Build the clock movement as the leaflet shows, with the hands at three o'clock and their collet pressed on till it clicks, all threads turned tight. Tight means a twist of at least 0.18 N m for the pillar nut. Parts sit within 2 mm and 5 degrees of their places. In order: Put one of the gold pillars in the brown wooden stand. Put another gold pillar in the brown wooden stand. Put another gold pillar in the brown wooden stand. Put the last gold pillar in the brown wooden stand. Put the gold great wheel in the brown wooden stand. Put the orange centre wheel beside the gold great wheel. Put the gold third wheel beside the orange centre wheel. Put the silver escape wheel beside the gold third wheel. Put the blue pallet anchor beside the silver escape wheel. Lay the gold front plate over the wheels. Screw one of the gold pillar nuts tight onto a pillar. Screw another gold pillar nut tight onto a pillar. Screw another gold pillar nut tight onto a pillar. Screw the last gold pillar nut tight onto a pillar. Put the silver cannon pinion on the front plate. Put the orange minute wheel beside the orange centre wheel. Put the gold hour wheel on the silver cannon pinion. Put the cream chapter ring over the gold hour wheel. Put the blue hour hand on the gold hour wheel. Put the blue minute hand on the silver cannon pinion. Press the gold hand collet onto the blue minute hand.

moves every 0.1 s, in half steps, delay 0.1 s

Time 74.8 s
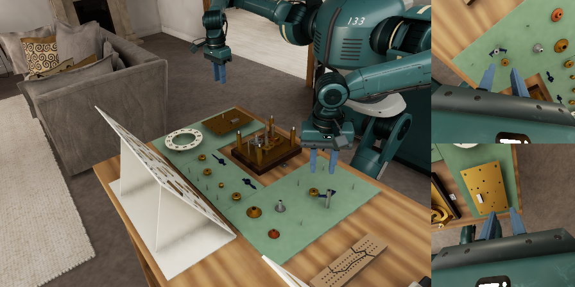C534 R485615523500600500442500582028e499554598 L548629404500600500402500521032e621556393

L510518487
L500504498
hold
hold
L500512500
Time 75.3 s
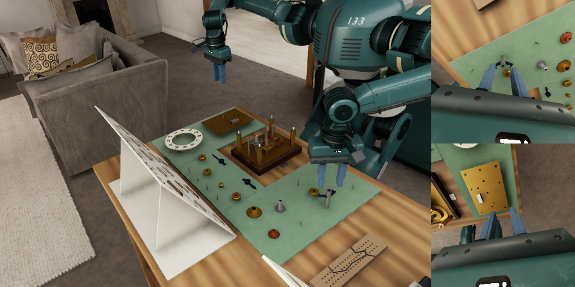C534 R485615523500600500443500582028e499554598 L552636398500600500400500505032e624558392

L500524500
L500530500
L500526500
L502522500
L500518500
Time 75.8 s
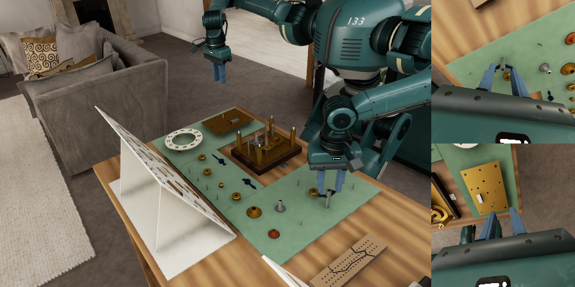C534 R485615523500600500442500582028e499554598 L552641398500600500400500505032e622560392

L500510500
hold
hold
hold
L500500500502500500468
hold
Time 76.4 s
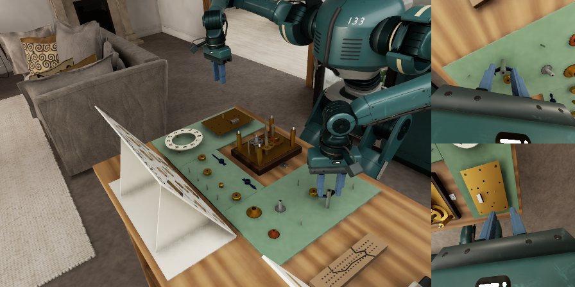C534 R485615523500600500442500582028e499554598 L552643398500600500400500505032e622561391

L500500500500500500500
hold
hold
hold
L500494500
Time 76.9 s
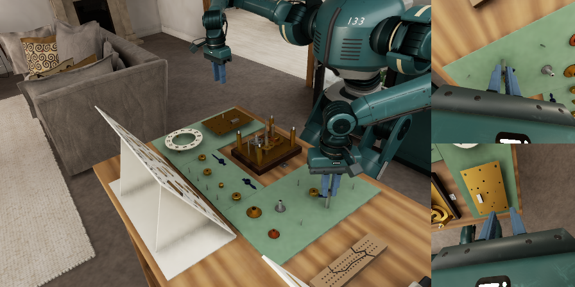C534 R485615523500600500442500582028e499554598 L552643398500600500400500505011e622561391

L500484500
L500470500
L500456500
L488442513500512500500
L467434536500530500500
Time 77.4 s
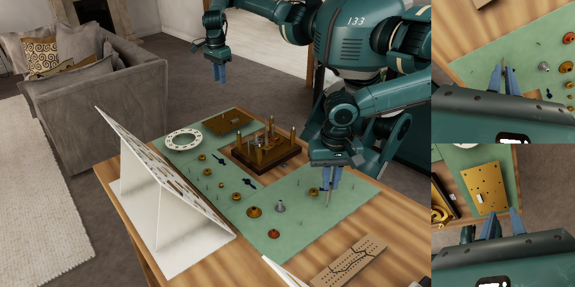C534 R485615523500600500442500582028e499554598 L552636398500600500400500506010e624560392

L448436560500544500500
L436446574500550500500
L431458578500552500500
L431466580500552500500e422480526
L429468584500552500500e417480534
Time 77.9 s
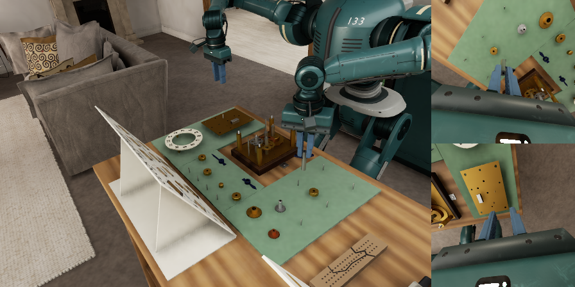C534 R485615523500600500443500582028e499554598 L537622415500600500411500546010e611553395

L428474586500550500500e418484538
L426478585502550500500e418492542
L429482584500550502500e419498546
L426486585500552502500e418500554
L426494585500552502500
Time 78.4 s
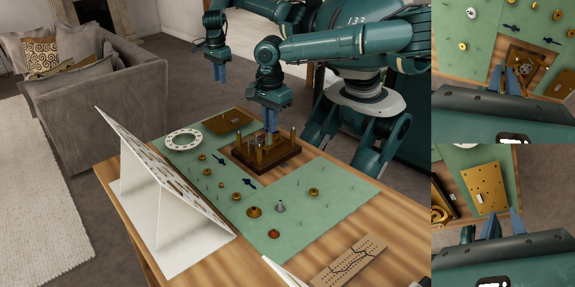C534 R485615523500600500442500582028e499554598 L521616435500600500437500578010e589550406

L436506576500546500500
L453522554500536500500
L472524533500524502500
L488512513
hold
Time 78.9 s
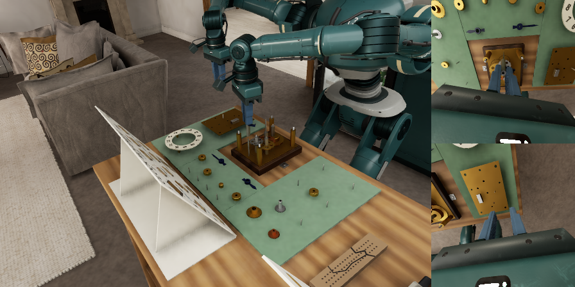C534 R485615523500600500442500582028e499554598 L506619453500600499471501596010e573554418

L500498500500500500500
L500500500
hold
L500504498500504500500
L500508498500510500500
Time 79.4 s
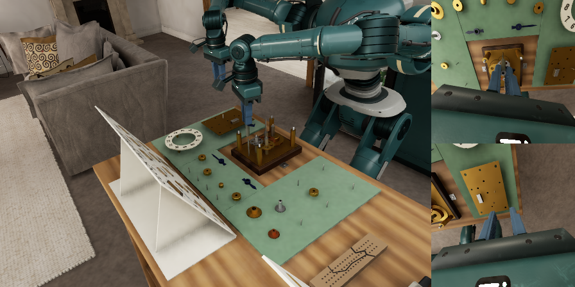C534 R485615523500600500442500582028e499554598 L506619453500600499471501596010e573554419

L500514500500510498500
L500520500
L502520500
L502512500
hold
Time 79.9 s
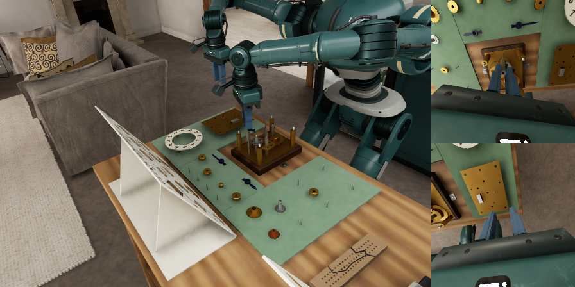C534 R485615523500600500442500582028e499554598 L506623453501600499476501597010e572557418

hold
L500520500
L500542500
L500558500
L500560500
